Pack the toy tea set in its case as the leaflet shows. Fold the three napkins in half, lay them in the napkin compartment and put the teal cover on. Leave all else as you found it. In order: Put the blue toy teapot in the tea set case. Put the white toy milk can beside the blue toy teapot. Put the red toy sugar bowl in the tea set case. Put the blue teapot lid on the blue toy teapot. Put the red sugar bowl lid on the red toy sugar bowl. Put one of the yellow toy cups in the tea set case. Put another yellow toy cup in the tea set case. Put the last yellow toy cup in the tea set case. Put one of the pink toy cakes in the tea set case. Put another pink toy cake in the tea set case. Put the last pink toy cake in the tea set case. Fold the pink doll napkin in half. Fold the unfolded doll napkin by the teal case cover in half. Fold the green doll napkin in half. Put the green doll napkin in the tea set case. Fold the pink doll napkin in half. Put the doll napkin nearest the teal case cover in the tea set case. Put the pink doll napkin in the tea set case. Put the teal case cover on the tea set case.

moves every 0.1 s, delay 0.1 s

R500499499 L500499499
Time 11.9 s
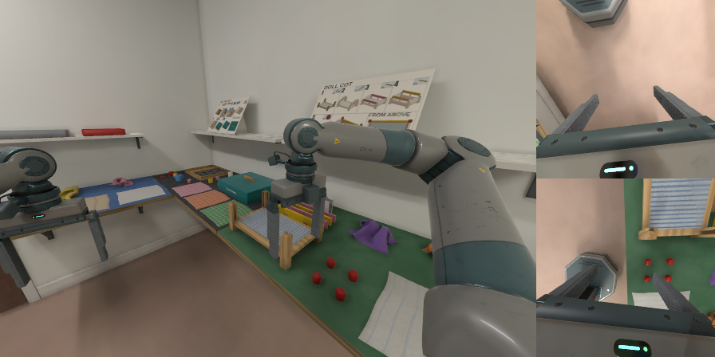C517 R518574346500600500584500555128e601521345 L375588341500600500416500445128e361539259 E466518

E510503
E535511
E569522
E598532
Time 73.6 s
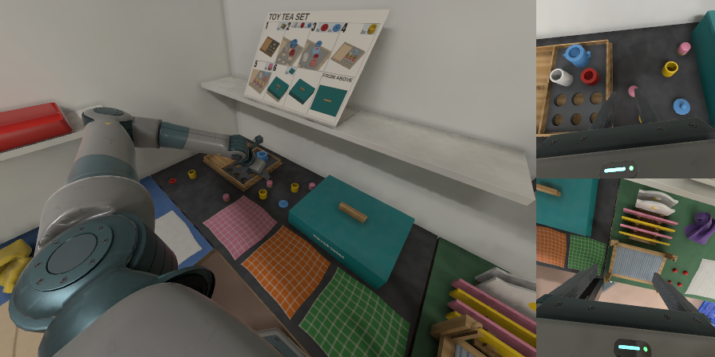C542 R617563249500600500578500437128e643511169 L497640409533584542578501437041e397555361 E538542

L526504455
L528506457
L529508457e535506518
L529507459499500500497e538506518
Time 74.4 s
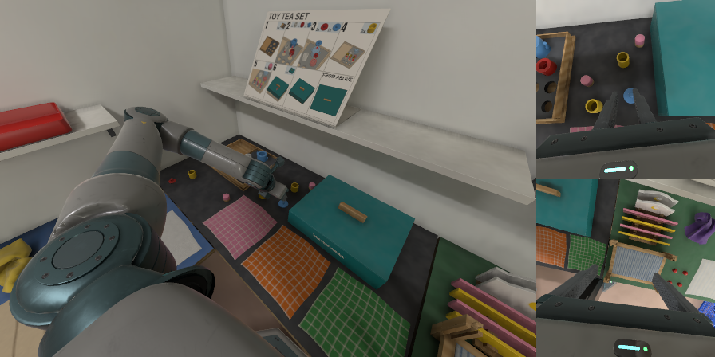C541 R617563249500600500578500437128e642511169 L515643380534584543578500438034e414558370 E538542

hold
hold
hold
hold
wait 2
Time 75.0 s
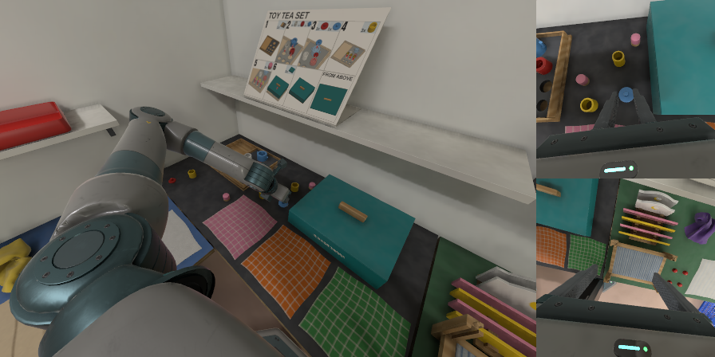C542 R617562249500600500578500437128e642511169 L516643378534584543578500438034e416558371 E538542

L499500500
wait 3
L500502500
L501505502500500500495
L503509503
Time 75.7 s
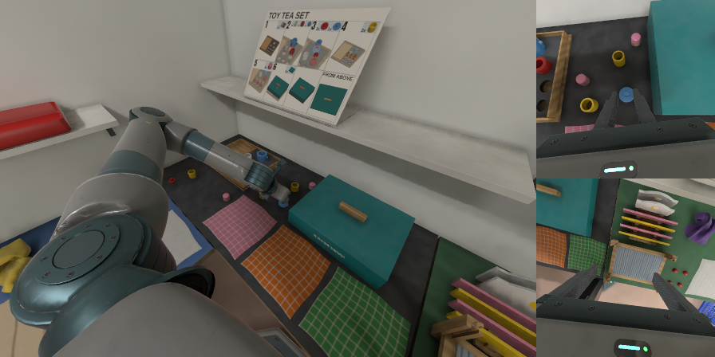C541 R617562249500600500578500437128e642511169 L516644379534584543578500438034e416558371 E538542

L504512505500500500497
L505513505
L505513505
L504511504
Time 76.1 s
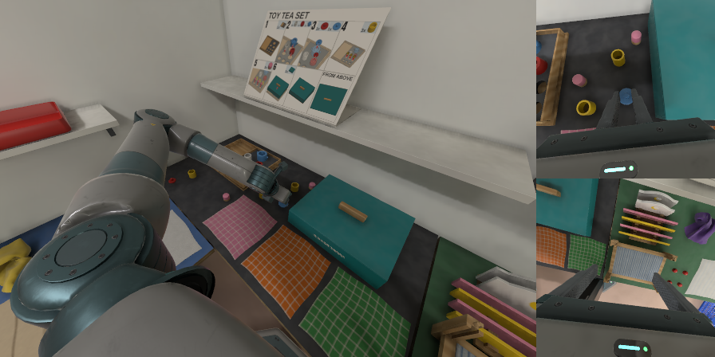C542 R617562249500600500578500437128e642511169 L517648380534584543578500438027e418561372 E538542

L503509503
hold
L500502500500501499497
L499499499500501499497
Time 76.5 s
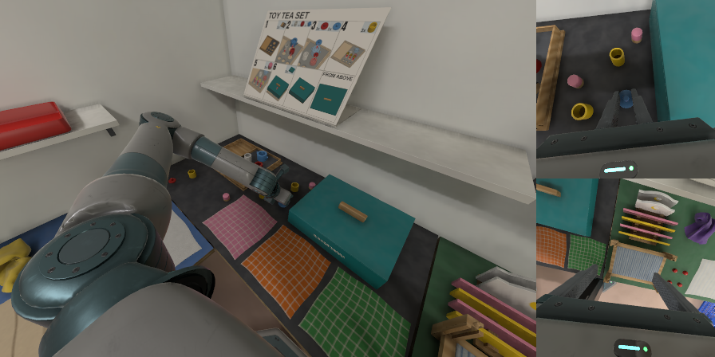C542 R617562249500600500578500437128e642511169 L519652382534584543578500438027e420563372 E538542

hold
L500499499500500500500
L500499500
hold
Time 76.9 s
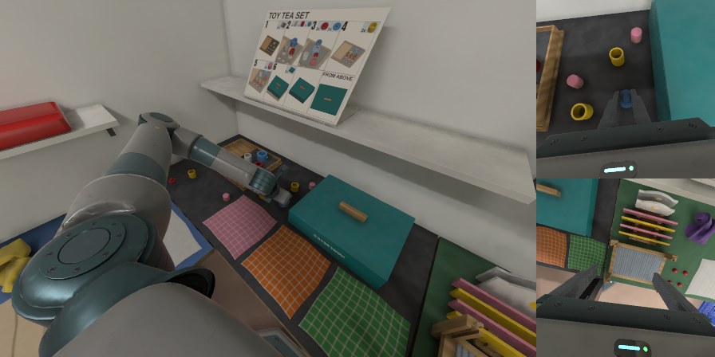C542 R617562248500600500578500437128e642511169 L519652382535584542578500437024e419563372 E538542

hold
hold
L499499499500500500495
hold
hold
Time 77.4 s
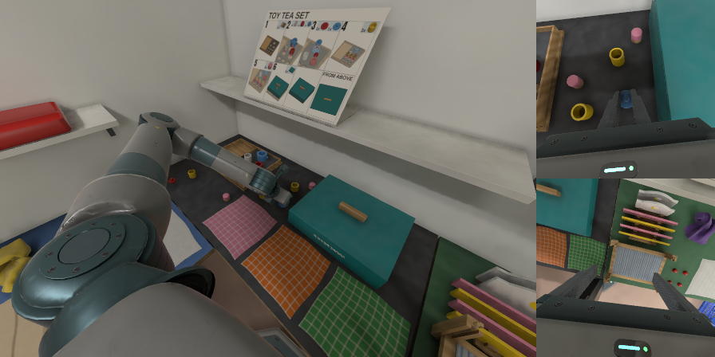C542 R617562249500600500578500437128e642511169 L519652382534584542578500437019e419563372 E538542

hold
L500499499500500500495
hold
L500499499500500500496
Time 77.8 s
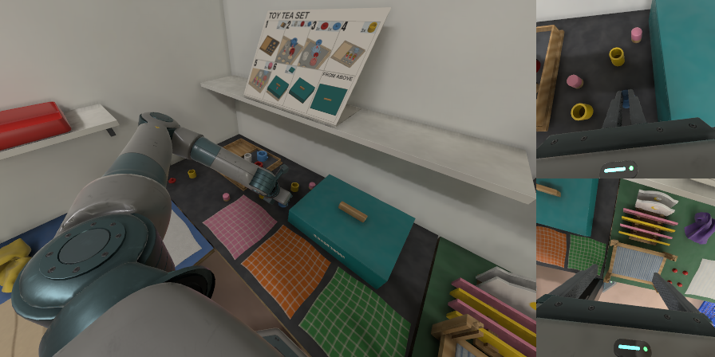C542 R617562249500600500578500437128e642511169 L519652382534584542578500437014e419563372 E538542

hold
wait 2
L499493500500500500497
L499485500
L499474500e497487499
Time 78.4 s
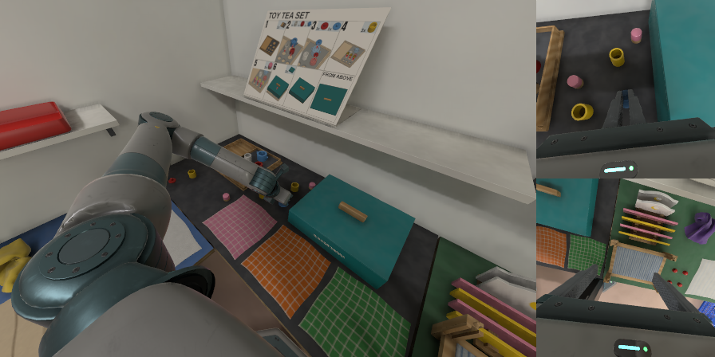C542 R617562249500600500578500437128e642511169 L519651382534584542578500437013e419562372 E538542

L498470503e495482499
L494473519e490481497
L489482535
L485487547
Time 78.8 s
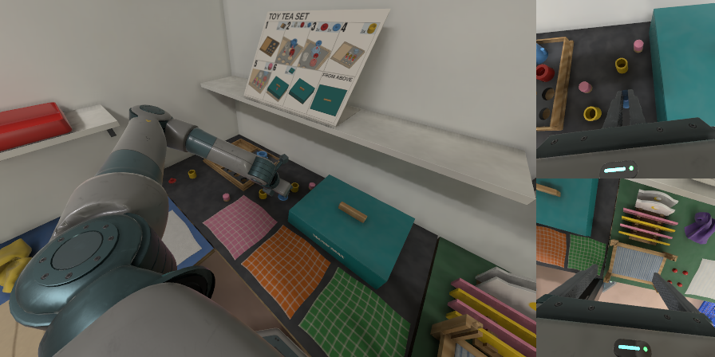C541 R617563249500600500578500437128e642510169 L518641386534584542578500437013e417557372 E538542

L484488550
L484489550
L484489550e492493496
L485491548e495492497
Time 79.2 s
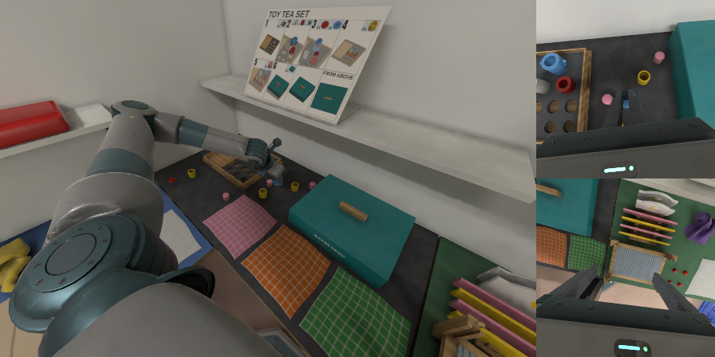C542 R617562249500600500578500437128e642511169 L513637404534584542578500437013e410553368 E538542

L485493547e498494499
L485497545e501496500
L485498545
L485498545
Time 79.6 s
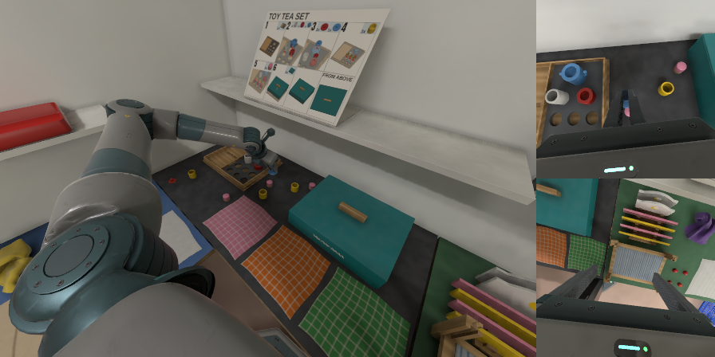C542 R617563248500600500578500437128e642511169 L508637421534584542578500437013e408552368 E538542

L485498544
L485498544
L485498544
L485498544
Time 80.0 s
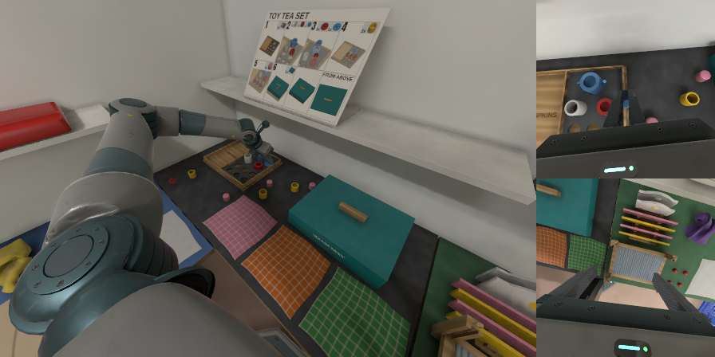C542 R617563248500600500578500437128e642511169 L503636438534584542578500437013e410552368 E538542

L485498544
L485499544e519503508
L485498543e520503508
L488498536e518503507
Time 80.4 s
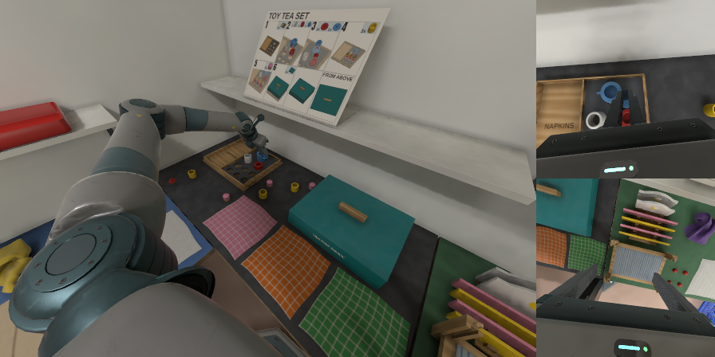C542 R617563248500600500578500437128e642511169 L497636454534584541578499437013e414553370 E538542

L490498527
L495498515
hold
hold
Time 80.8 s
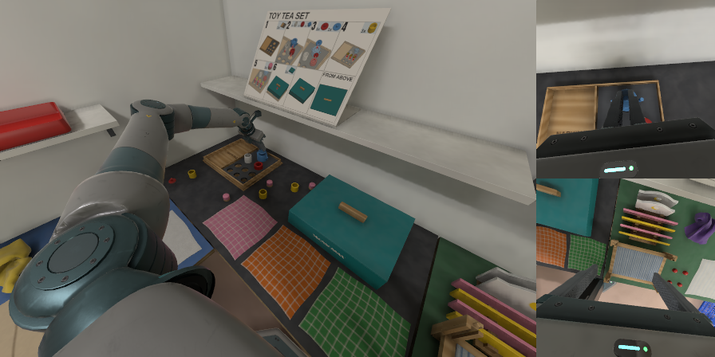C542 R617563248500600500578500437128e642511168 L495636463534584542578500437013e419554372 E538542

hold
L499499499501500500500
hold
hold
L500500499
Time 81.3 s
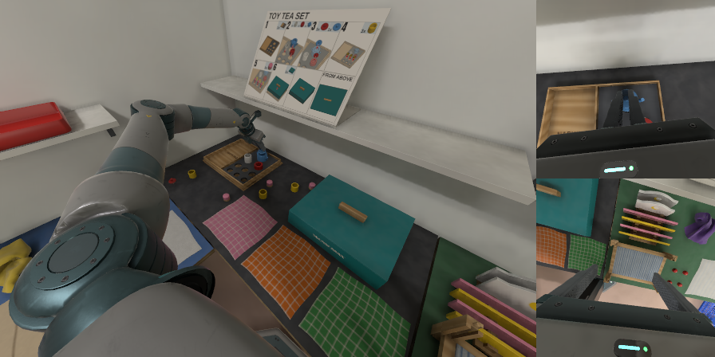C542 R617563248500600500578500437128e642511169 L494636464534584542578500437013e419554372 E538542

L500501499
L500503498
L500504498
L500504498
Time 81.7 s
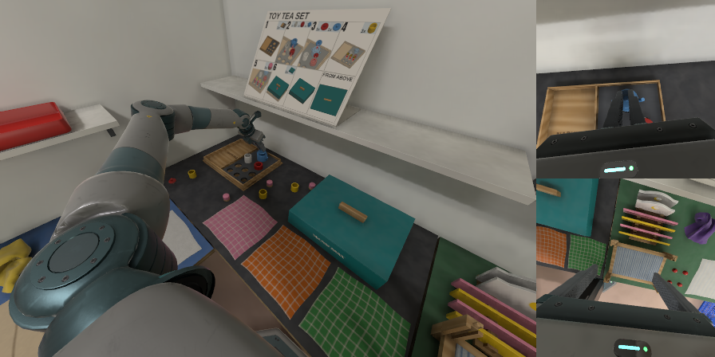C542 R617563248500600500578500437128e642511169 L494637464534584542578500437013e419554372 E538542

L500504499
L500504499
L500504499
hold
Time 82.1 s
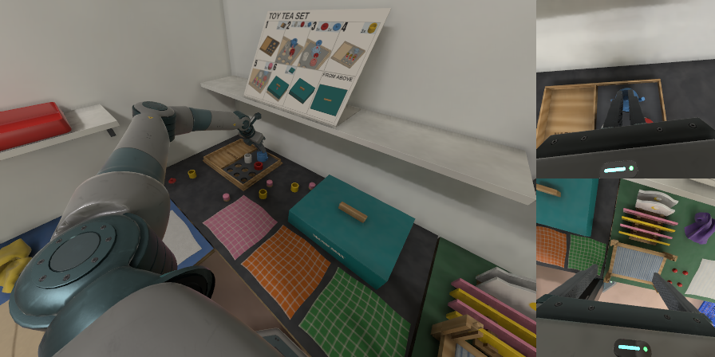C542 R617563248500600500578500437128e642511169 L494639463534584542578500437013e420555372 E538542

L499501499
hold
hold
L499500499500500500513
hold
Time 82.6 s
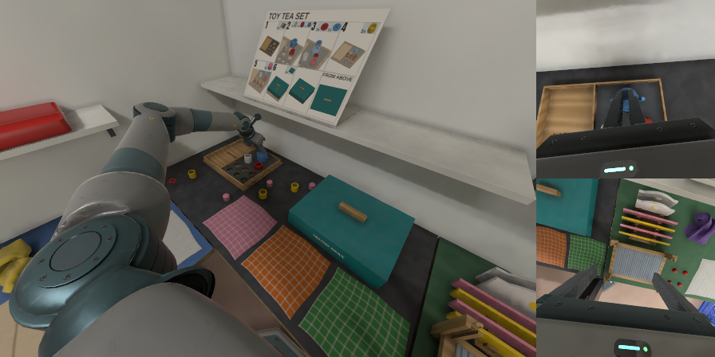C542 R617563248500600500578500437128e642511169 L494640464534584543578500437013e420556372 E538542

hold
hold
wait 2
L497496495
L493492490
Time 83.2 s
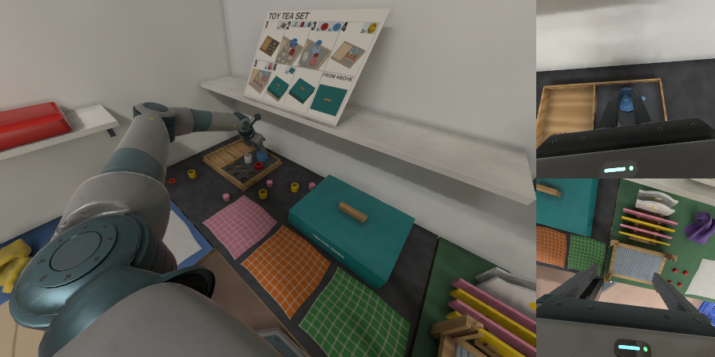C542 R617563248500600500578500437128e642511169 L494640464534584542578500437026e420556372 E538542

L486488484500498500500
L478486479500495501500
L467489475499490501500
L459492472499486501503
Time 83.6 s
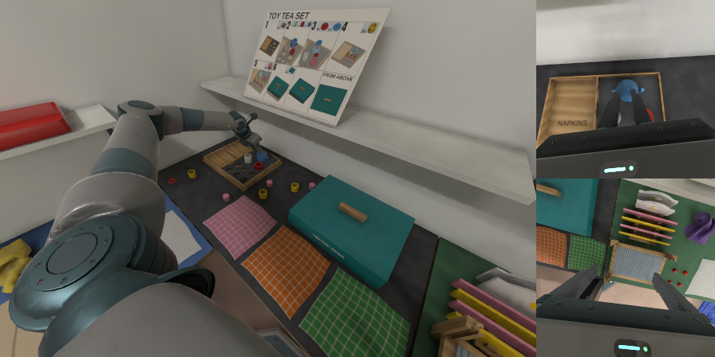C542 R617563248500600500578500437128e642511168 L488637458532584544580501440026e413554370 E538542

L454496471499483500500
L453497471499483500500
L453498472499482500500e466500477
L454498473498482500500e469501477
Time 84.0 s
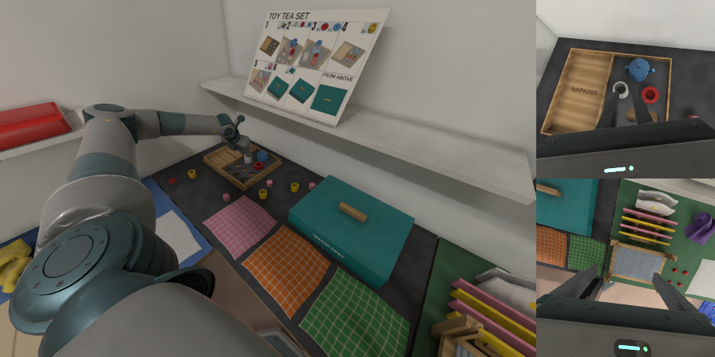C542 R617563248500600500578500437128e643511169 L472635448522584549591500458029e398553362 E538542

L455499476497481500500e474502481
L455501479496481500503e477503483
L455501481495480500500
L456501481495480500500
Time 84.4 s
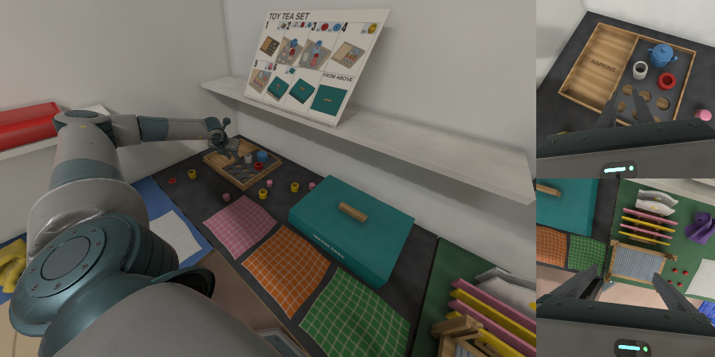C542 R617563249500600500578500437128e643511169 L455636440511586550598499480032e387554354 E538542

L456501481496480500500
L455502481497479500500
L455502481497479501500
L456502481497479501500
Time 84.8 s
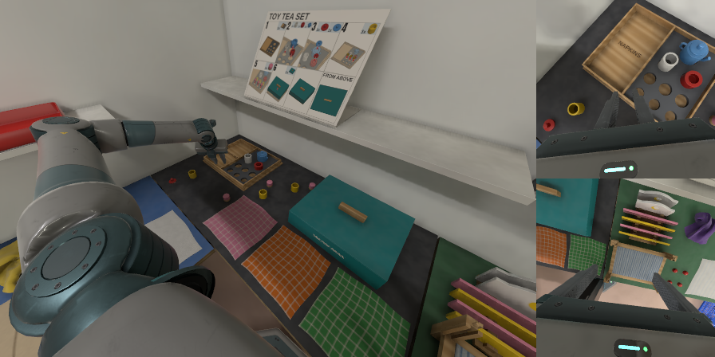C542 R617563249500600500578500437128e643511169 L439637434499588547600498506032e380555348 E538542

L456501482498479501500
L456501482499479501500
L456501482500479501500
L455502481500480501503
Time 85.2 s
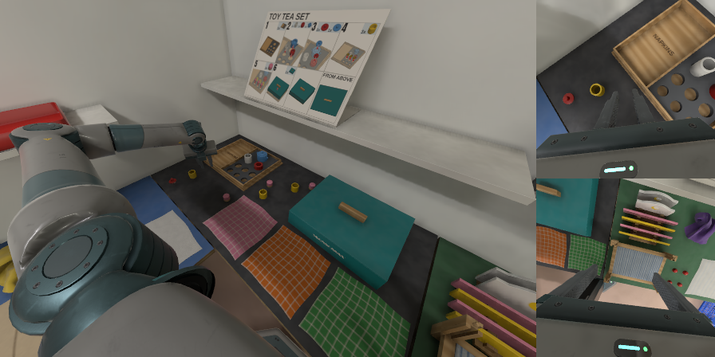C542 R617563249500600500578500437128e643511169 L421638427485589542594499535032e373556340 E538542

L454503483500481501500e488507482
L452504484499483501500
L451506487499486500500
L449508488499489500500
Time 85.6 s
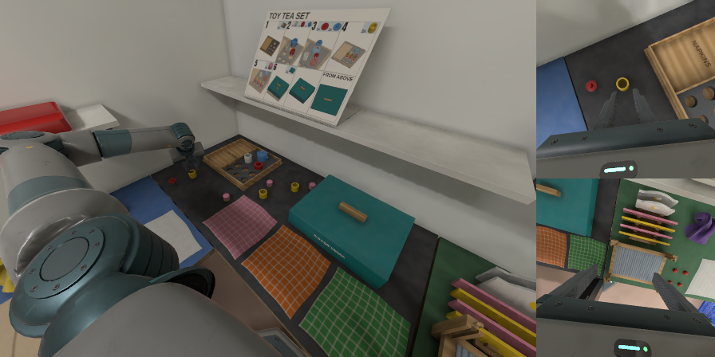C541 R617563249500600500578500437128e643511169 L406639423476589538585500553035e369558335 E538542

L448510489499491499500
L449509490499491499500
L457507491499492499500e491505484
L467505493499494500500e494505489
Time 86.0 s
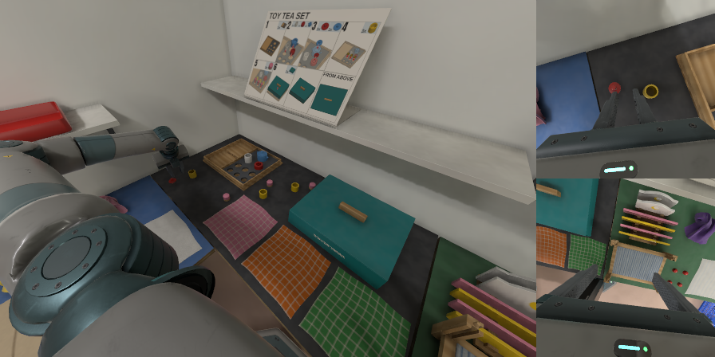C541 R617562249500600500578500437128e643511169 L388642420473590534578500563035e364559328 E538542

L481503495
hold
hold
L500498499
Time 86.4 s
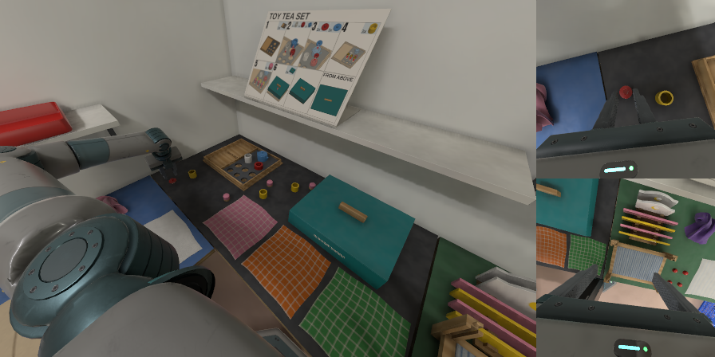C541 R617563249500600500578500437128e643511169 L381644418472591532576500566035e362560324 E538542

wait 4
L501498499
hold
hold
L499501500500500500497
L498504501500500500495
L496509502
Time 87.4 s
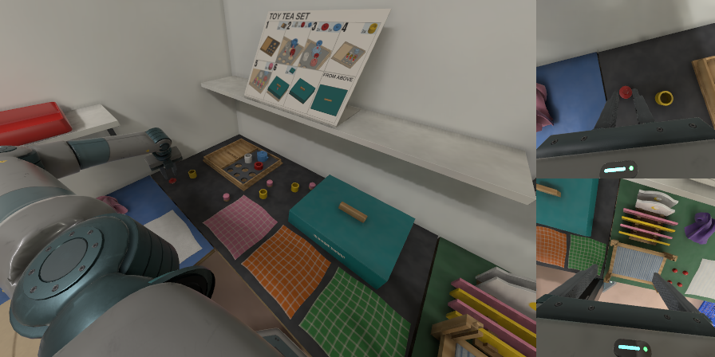C541 R617563249500600500578500437128e643511169 L381644419472591532576501566030e362560325 E538542

L496512504500500499497
L496513504
L495513504
L496511503
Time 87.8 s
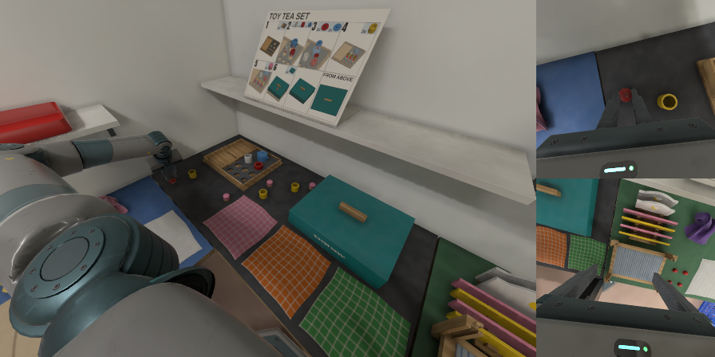C541 R617563249500600500578500437128e643511169 L380649420472591531575500566027e363560327 E538542

L497508503501499500500
L499504501
hold
hold
